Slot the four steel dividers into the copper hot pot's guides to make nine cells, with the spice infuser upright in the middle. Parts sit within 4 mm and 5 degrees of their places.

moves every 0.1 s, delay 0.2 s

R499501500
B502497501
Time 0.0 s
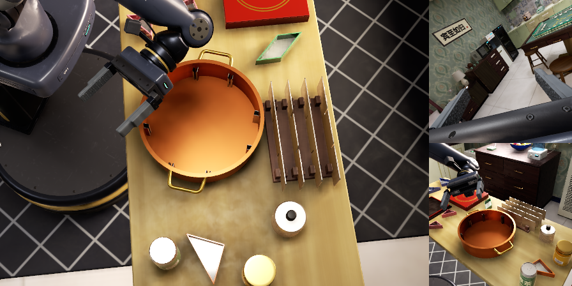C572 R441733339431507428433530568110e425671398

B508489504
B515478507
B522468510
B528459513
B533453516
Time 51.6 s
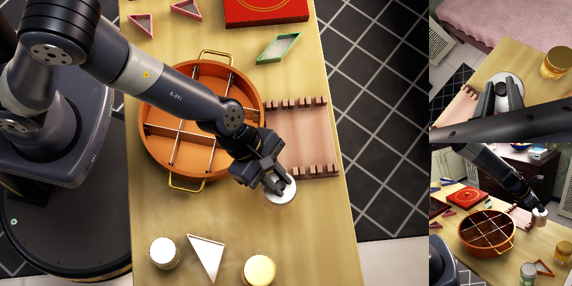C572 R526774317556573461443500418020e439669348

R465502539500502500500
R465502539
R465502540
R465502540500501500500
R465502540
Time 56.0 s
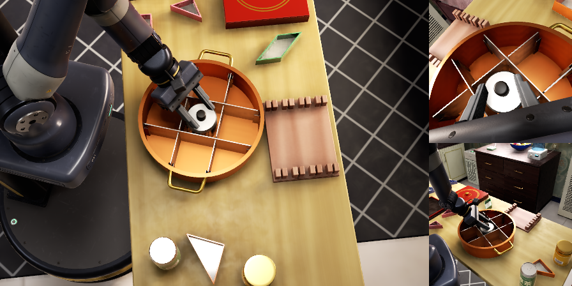C572 R487800364554573458438500421046e445677383

R491460506
R489459507
R489463507
R491473506
R494483504
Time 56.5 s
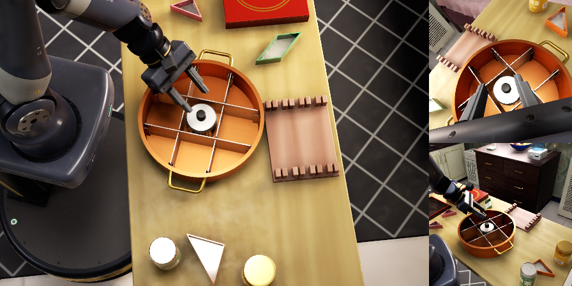C572 R483780367554573458438500421046e424664372

R497492501
hold
hold
hold
hold
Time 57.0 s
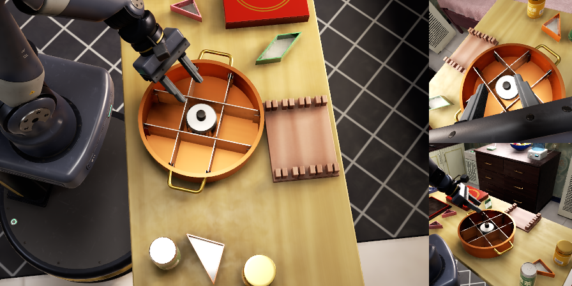C572 R481773368554573458438500421046e414661366

hold
hold
hold
hold
hold
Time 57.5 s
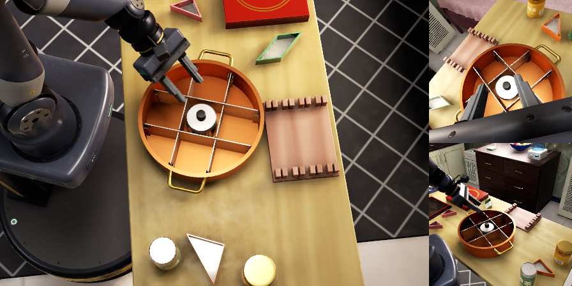C572 R481773368554573458438500421046e414661366

hold
hold
hold
hold
hold
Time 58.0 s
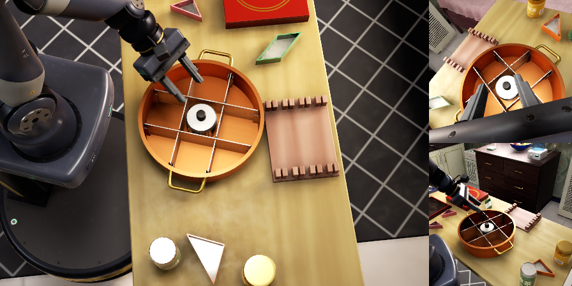C572 R481773368554573458438500421046e414661366

done
